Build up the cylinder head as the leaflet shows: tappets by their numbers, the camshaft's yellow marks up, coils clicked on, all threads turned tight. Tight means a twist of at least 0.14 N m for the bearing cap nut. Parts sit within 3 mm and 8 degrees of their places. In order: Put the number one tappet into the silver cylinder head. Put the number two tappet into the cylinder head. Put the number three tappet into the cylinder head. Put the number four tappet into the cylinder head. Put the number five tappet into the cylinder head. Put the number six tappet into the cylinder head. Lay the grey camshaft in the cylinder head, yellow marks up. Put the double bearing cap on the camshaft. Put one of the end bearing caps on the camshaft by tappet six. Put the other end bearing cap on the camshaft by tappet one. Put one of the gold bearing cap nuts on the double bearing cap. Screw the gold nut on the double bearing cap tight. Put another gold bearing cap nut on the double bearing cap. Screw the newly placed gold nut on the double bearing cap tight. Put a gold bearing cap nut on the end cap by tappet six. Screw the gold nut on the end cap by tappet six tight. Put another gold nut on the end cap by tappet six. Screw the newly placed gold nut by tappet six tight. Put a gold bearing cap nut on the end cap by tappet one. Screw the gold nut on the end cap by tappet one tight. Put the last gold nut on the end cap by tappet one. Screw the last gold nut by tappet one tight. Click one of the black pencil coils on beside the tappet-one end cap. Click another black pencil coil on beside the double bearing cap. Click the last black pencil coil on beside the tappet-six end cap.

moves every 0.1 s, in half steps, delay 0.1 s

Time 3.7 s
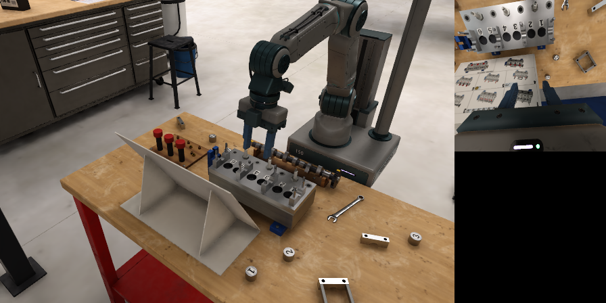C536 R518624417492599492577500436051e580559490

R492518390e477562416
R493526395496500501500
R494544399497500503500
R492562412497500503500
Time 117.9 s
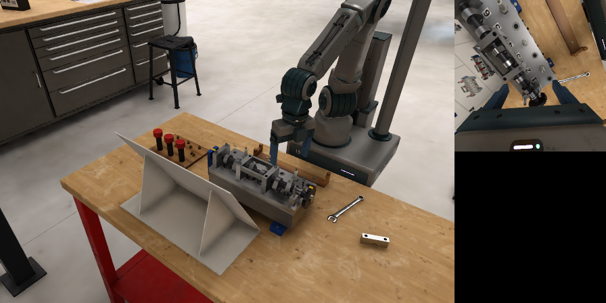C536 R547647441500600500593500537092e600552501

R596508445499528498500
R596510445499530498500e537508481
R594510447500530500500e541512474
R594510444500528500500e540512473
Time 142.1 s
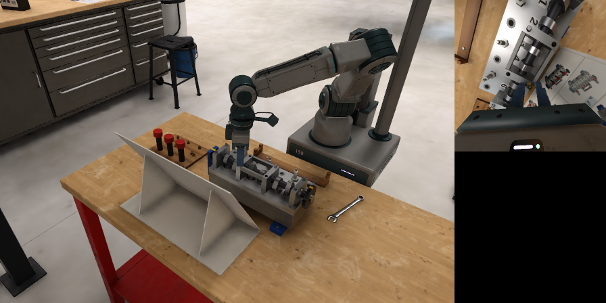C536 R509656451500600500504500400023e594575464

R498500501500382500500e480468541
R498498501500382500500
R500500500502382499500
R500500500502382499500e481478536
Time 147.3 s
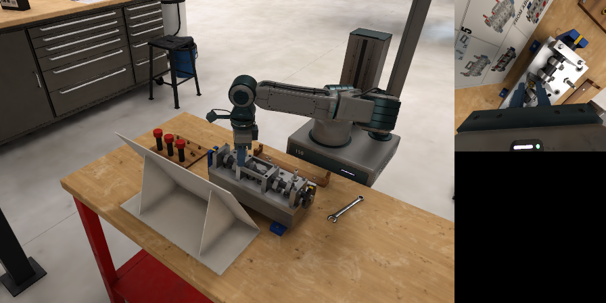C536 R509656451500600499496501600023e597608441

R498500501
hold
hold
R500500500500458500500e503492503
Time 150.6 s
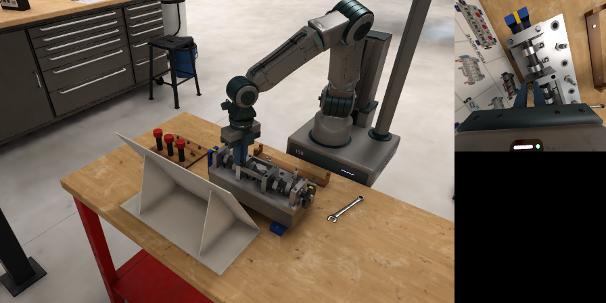C536 R509657451500600499582500558012e582562484

hold
R502500499
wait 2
R502500499500530500500e509506486
R502500499500562500500
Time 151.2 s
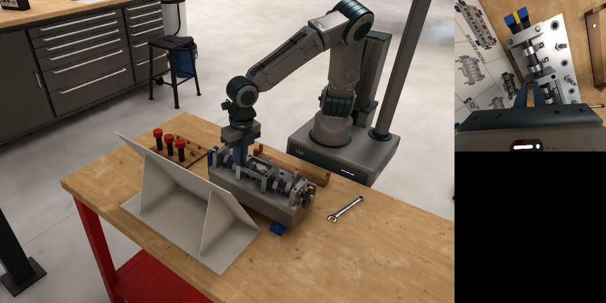C536 R509657451500600499583500555012e582562484

R502500499500588500500
R502500499500606500500e518514469
R502500499500616500500
R500500497500616500500e522522462
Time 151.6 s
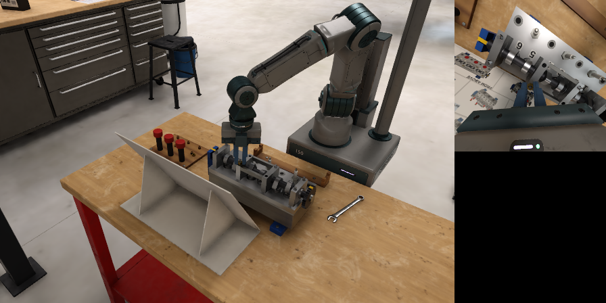C536 R509657451500600500599500488012e586564479

R500498497500616500500
R500498497498616501500e523528459
R500498497498616501500
R499498498498616501500
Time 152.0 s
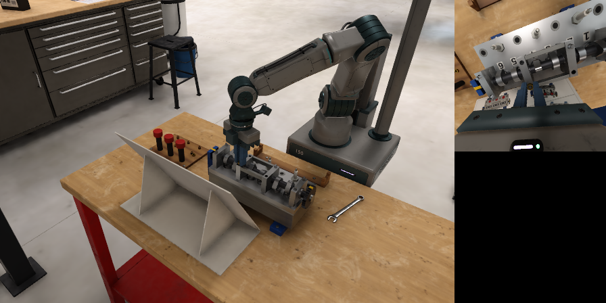C536 R509657451500600500554499416012e590569471

R499498498498616501500e520536456
R499498498500616500500
R499496498500616500500
R500496497498618501500e515544460
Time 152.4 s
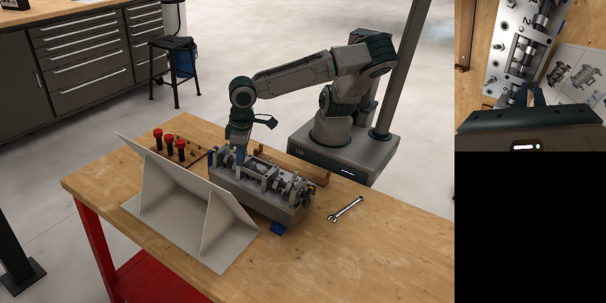C536 R509657451501600500470500405012e594577461

R502496499500618503500
R502496499500616503500
R502496499498616501500e507546465
R502496499498616501500
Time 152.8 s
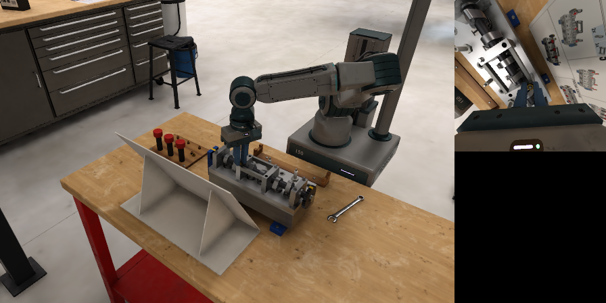C536 R509657451500600500407500463012e597586453

R502496499498616501500e503546470
R502496499498616501500
R502496499498616501500e497544476
R502496499497616500500
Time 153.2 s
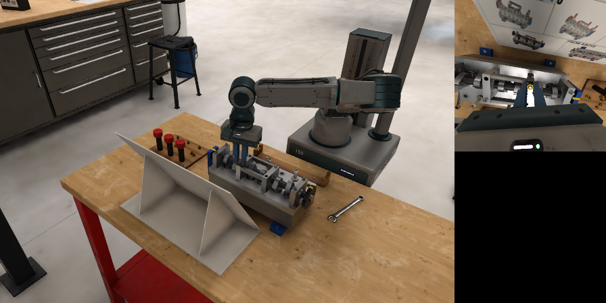C536 R509657451500600500412500548012e598597447

R503496497497616500500e496542480
R503496497498612501500
R503496497500582500500
R503496497499548498511
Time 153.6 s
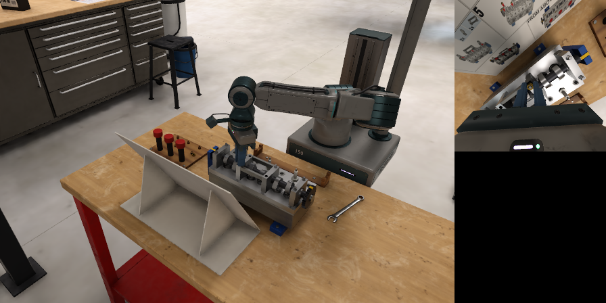C536 R509658451500600500477500597012e597606442

R503496497499524498500
hold
R501500502500500500500
hold
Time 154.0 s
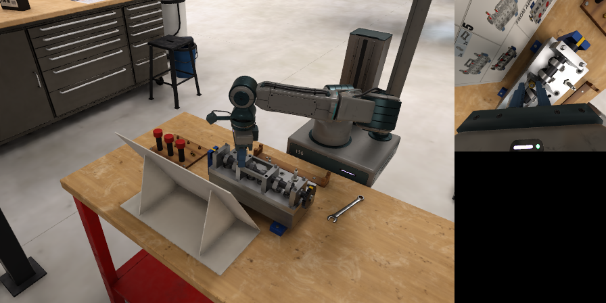C536 R509657451500600500492500600023e597608441

hold
R498500501
hold
hold
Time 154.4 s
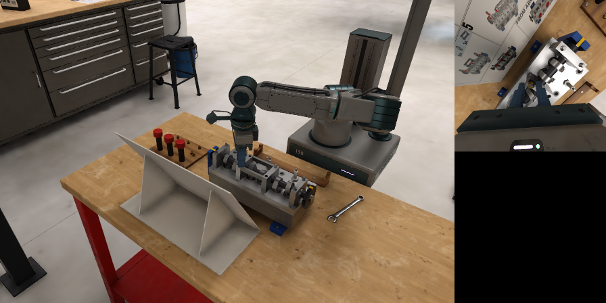C536 R509657451500600500491500600023e597607441

R500500500500458500500e500492503
R500500500500412500500
R500500500500390500500e506464516
R501498502502384499500
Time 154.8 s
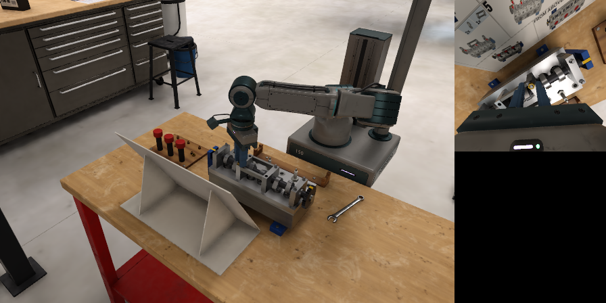C536 R509657451500600499461500592023e597605442

R500500500503382500500e503458521
R498500501501382502500
R498500501500384500500e500456527
R500498503502384499500
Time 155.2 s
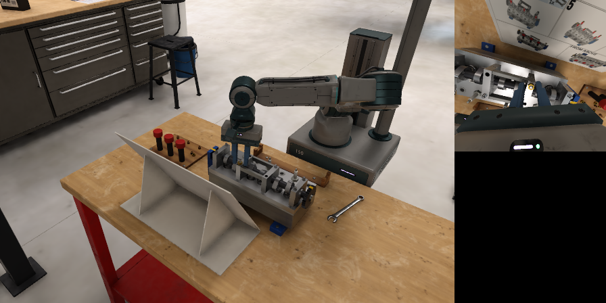C536 R509657451500600500402500517023e598595447

R498500501502382499500e495456531
R500500500500382500500
R500500500500382500500e493456535
R500498500500382500500
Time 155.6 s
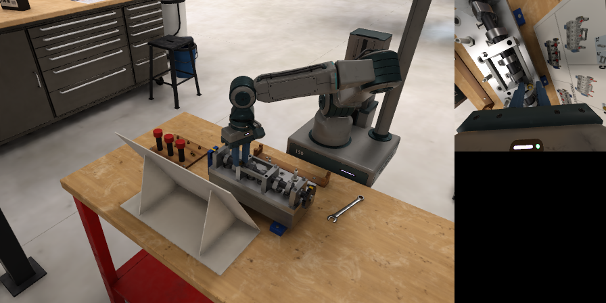C536 R509657451500600500424500435023e597585454

R498500501502382499500e488458537
R498500501502382499500
R500500500500384500500e485462540
R500500500500384500500
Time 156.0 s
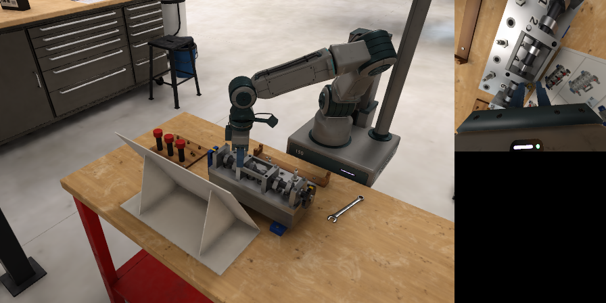C536 R509657451501600500493500400023e594576463

R501500502500382500500e482466540
R498500501500382500500
R500500500500382500500
R500500500500382500500e480478538
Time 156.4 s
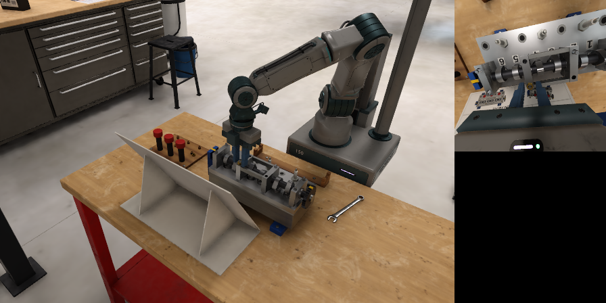C536 R509657451500600500580500440023e590568472

R500500500500382500500
R500500500500384500500
R498500501500384500500e481484530
R501500502500390500477
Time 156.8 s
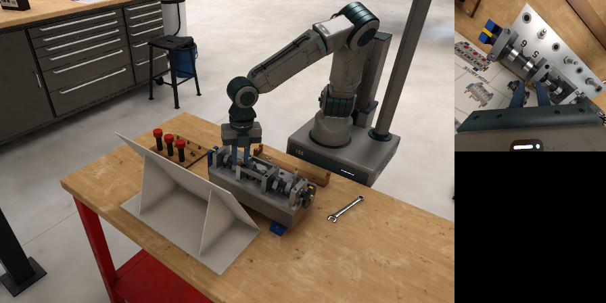C536 R509657451500600499597500524023e585564480

R502500499500430500500
hold
hold
hold
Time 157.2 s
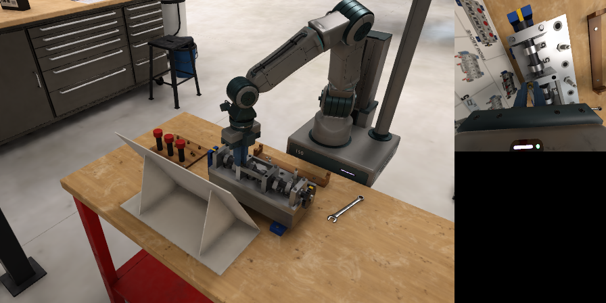C536 R509657451500600499579500562012e582562484

hold
R498498501501530502500
R498498501501564502500
R500498500500592500500e519512473
R500498500500610500500
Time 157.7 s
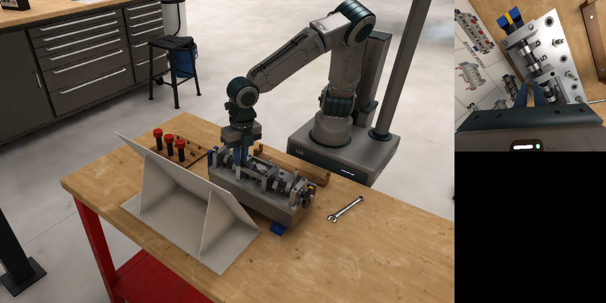C536 R509657451500600500588500548012e583562483

R501498502500616500500
R501498502500618500500e524522463
R501498502500618500500
R501496502501618502500e524528458
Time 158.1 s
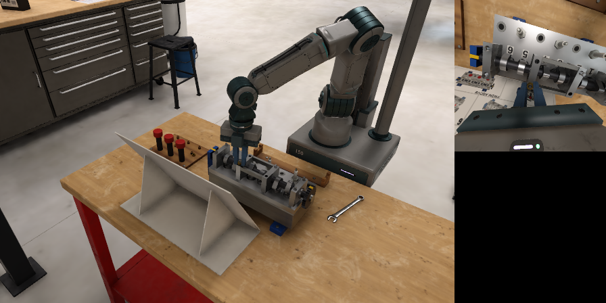C536 R509657451500600499591499459012e588566475

R501496502500618500500
R503496500500618500500e523534456
R503496500500616500500
R503496500500616500500e520540456
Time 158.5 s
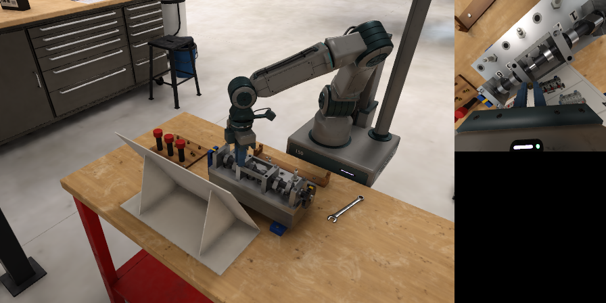C536 R509657451500600499525499403012e592573466

R503496500500618500500
R502494499500618500500
R503494497498618501500e514544461
R503494497498618501500
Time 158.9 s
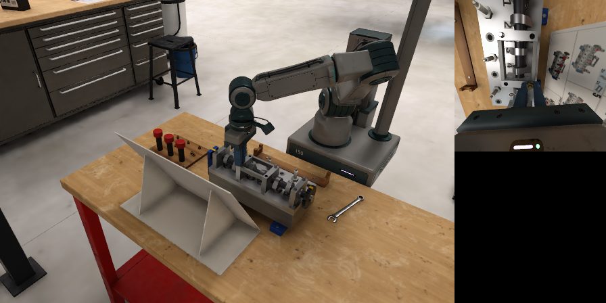C536 R509658451500600500441500420012e596582457

R503494497498616501500e509546465
R502494496498616501500
R502494496498618501500
R502494496498618501500e503546473
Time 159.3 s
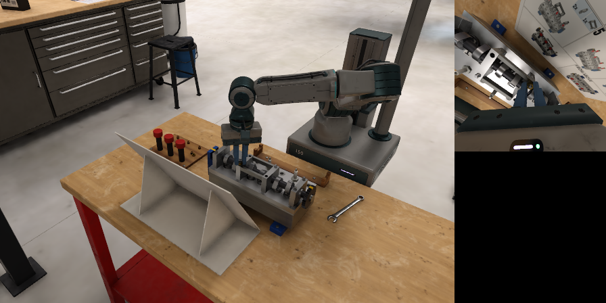C536 R509658452500600500401500484012e597592449

R502494496498618501500
R502494496498618501500e499544477
R502494496498616501500
R502494496498610501500e498538483
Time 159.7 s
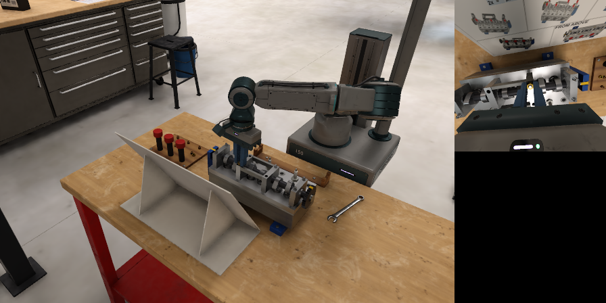C536 R509658452501600500434500575012e597602444

R502494496498584501500
R502494496498550501511
R502494496498522501500
R500498500
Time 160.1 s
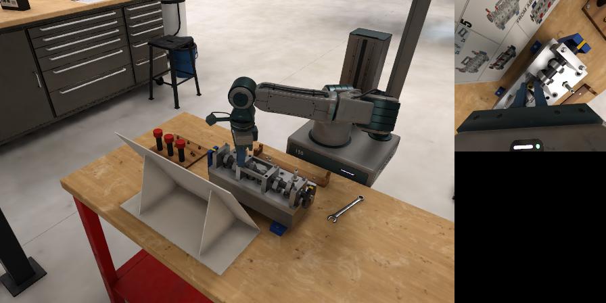C536 R509657451500600500490500600023e597608441

hold
hold
R498500501500500500500
hold
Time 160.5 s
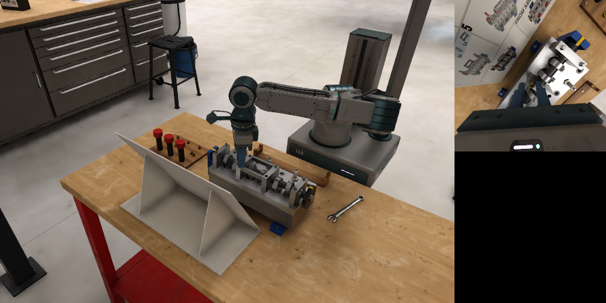C536 R509657451500600500493500600023e597608441

hold
hold
hold
hold
R501500502500456500500e501488504
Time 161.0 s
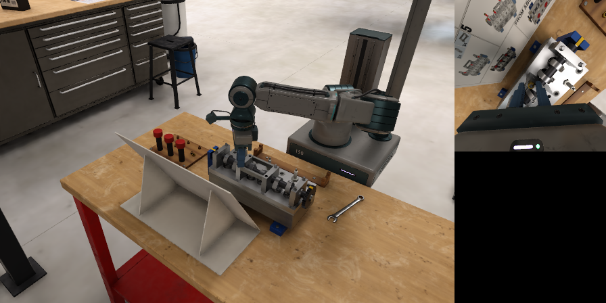C536 R509657451500600500493500600023e597608441

R501500502500410500500
R500498500500390500500e505462517
R500498500502386499500
R500500500502382499500e503458521
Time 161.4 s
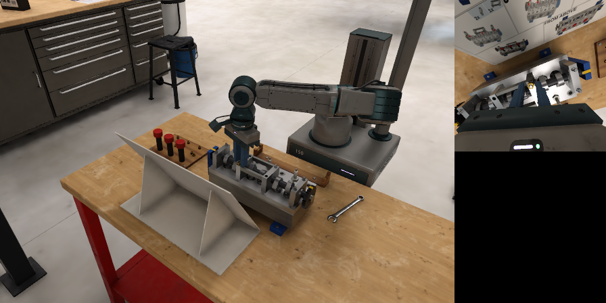C536 R509657451500600500434500575023e597603443

R500500500500382500500
R500500500500382500500e501456526
R500500500501382502500
R498500501501382502500e497456530
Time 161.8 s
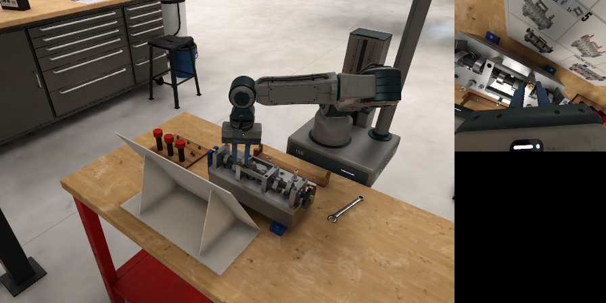C536 R509657451500600500400500496023e598593449

R498498501502382499500
R498500501502382499500e491456535
R500500500500382500500
R501500502500384500500e489458539
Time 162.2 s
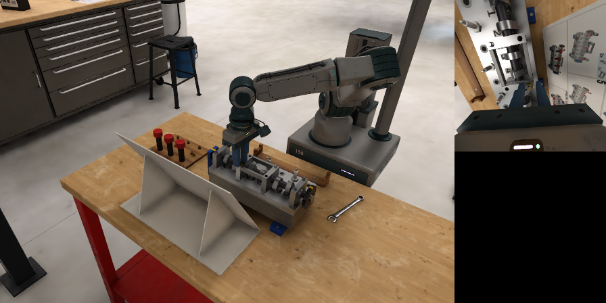C536 R509657451500600500440500420023e596583456

R500498503500384500500
R498500501502382499500e483462539
R500500500502382499500
R500500500500382500500
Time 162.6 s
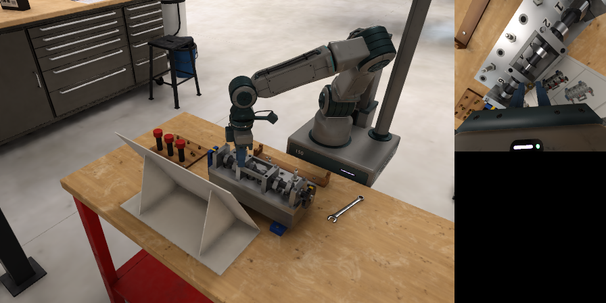C536 R509657451500600500525500403023e593574465

R500500500500382500500e482470540
R500500500500384500500
R499500498500384500500
R498500501500382500500e481480536
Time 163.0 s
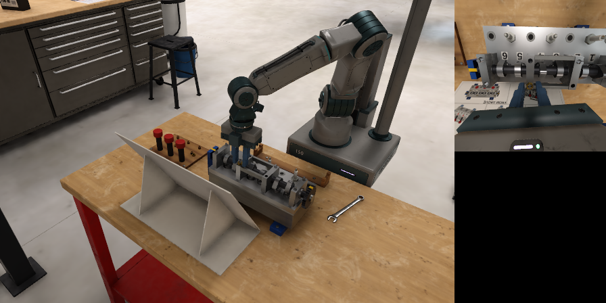C536 R509657451500600500591500458023e589567474

R500500503500382500500
R502502499500382500500
R500500500500390500477e484486527
R500498500500432500500
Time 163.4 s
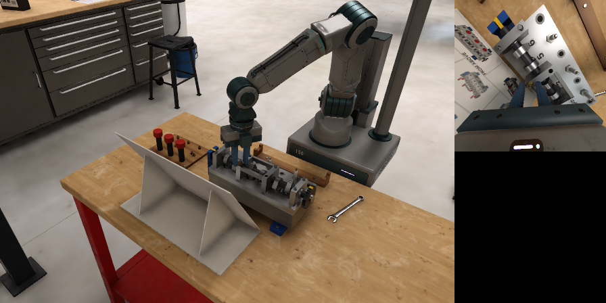C536 R509657451500600499590500544022e584563482

R502500499
R502500499500496500500
hold
hold
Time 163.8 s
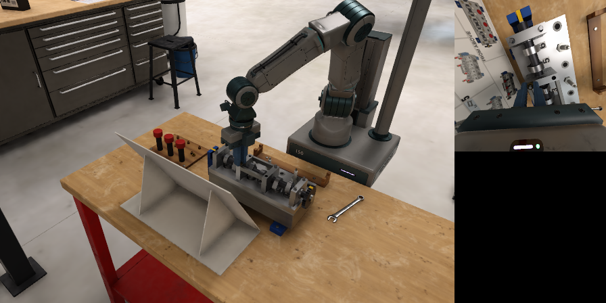C536 R509657451500600500579500561012e583562483

R502500499500548500500
R502500499500596500500
R502500499500614500500e521516466
R502500499500616500500
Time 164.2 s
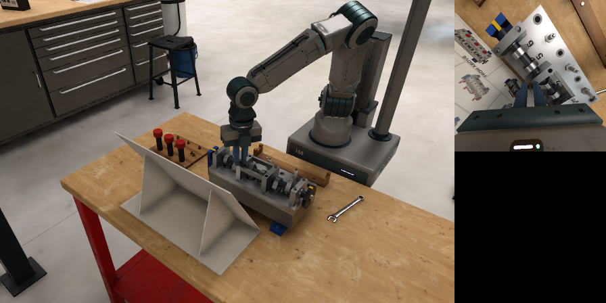C536 R509657451500600500598500520012e584563481

R502498499500618500500
R500498500498618501500e524524460
R500498500500618503500
R502498499501618502500
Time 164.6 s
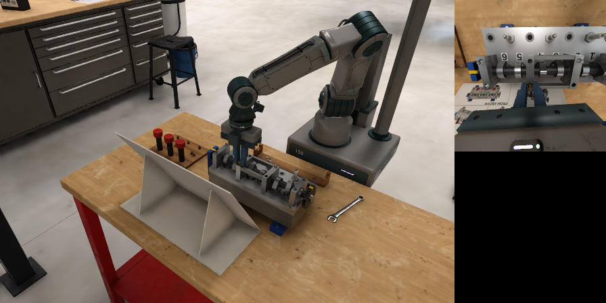C536 R509657451500600499577499436012e589568473

R502498499500618500500e520534456
R502498499498616501500
R502496499498616501500e518540457
R502496499498618501500
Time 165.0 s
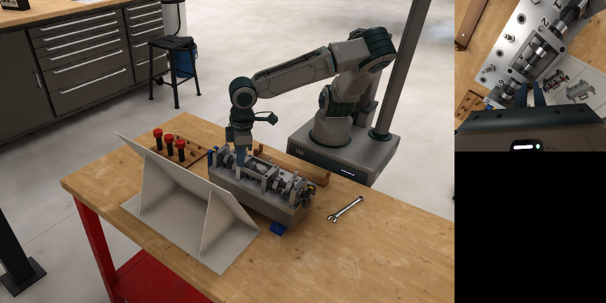C536 R509658451500600500500500400012e593575464

R502496499500618500500
R502496499500618500500e510544460
R502496499498618501500
R502496499498618501500e509546465
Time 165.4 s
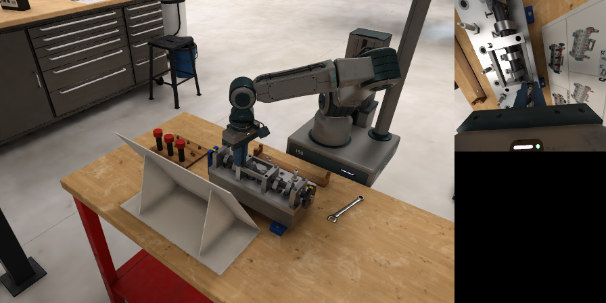C536 R509658451500600500429500429012e596584455

R502496499498616501500
R502496499498616501500e503546470
R502496499498618501500
R502496499498614501500e500544476
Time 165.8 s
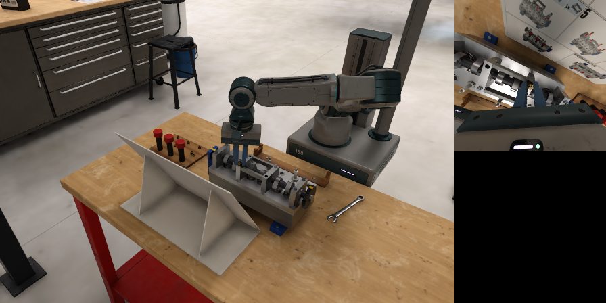C536 R509658451500600500402500521012e598594448

R502494499497586500500
R503494497499552498500
R504496499500526500500
hold
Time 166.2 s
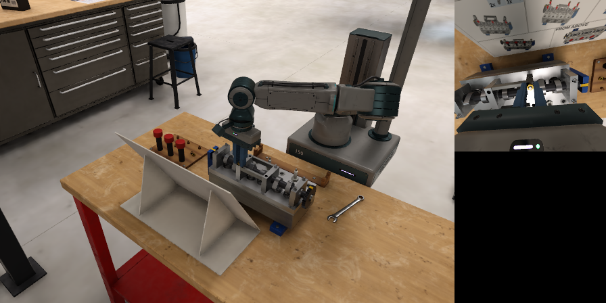C536 R509658451500600500427500568014e597601444

hold
R504496499499500498510
hold
hold
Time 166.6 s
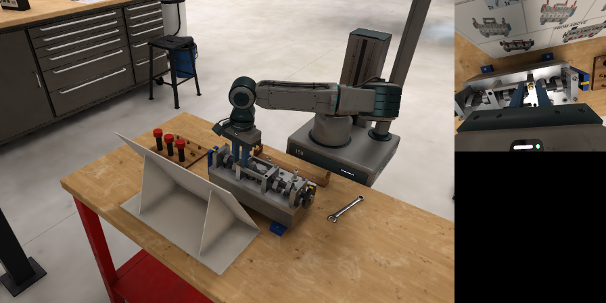C536 R509658451499600499428500569024e598601444

hold
hold
hold
R500500503
hold
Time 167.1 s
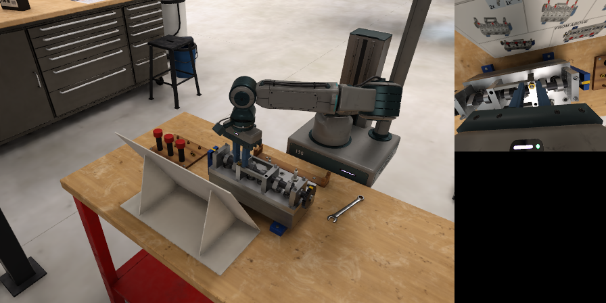C536 R509657451500600499428500569024e598601444

R497484503
R495458504e495488507
R489438518500504500500
R476430537500506500500
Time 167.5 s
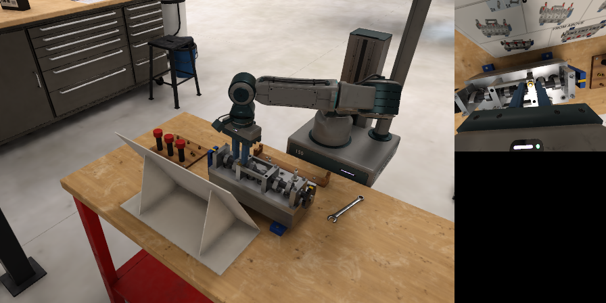C536 R509655451500600499428500569024e597600445

R459446560500508500497
R447478576502512499500e437486516
R442506583502514499500e430500511
R442524583500514500500e428506512
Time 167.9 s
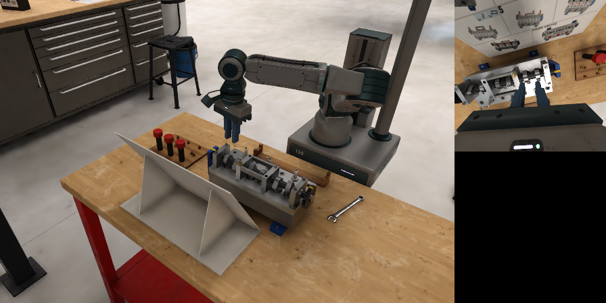C536 R501642463500600500433500574021e588594449

R443530584500512500500e427508516
R443530584500512500500e425508520
R442530583500514500500e425510523
R443530584501514502500e423514527
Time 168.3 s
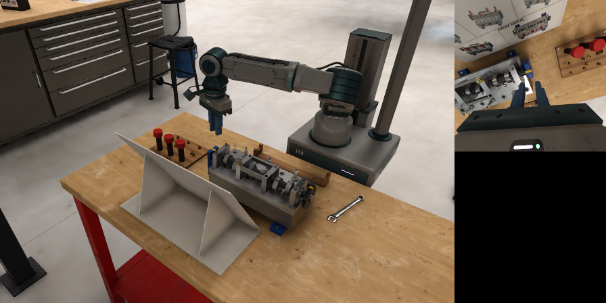C536 R488648481501600500440501580021e572595453

R443530584501512502500e423516530
R443528584500512500500e422516536
R442530583498514501500e422518542
R442530583498514501500e425522545
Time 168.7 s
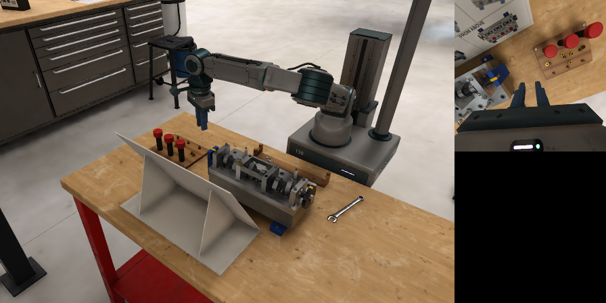C536 R476655500501600500448501586021e554599460

R445532583501512502500e426524549
R445536583501512502500e430526551
R450548576500512500500e434532549
R454562566500510500500e440540544
